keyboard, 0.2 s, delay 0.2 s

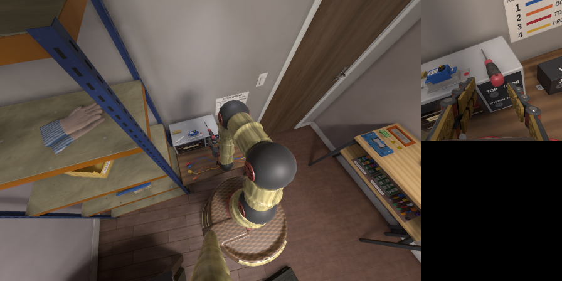R 26 950 520, -24 49 84, 96 24 14, 56. Base. Camera 1002, 0 87 48, 100 0 0

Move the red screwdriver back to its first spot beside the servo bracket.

> a4 r15 w12 k12 q1 l4
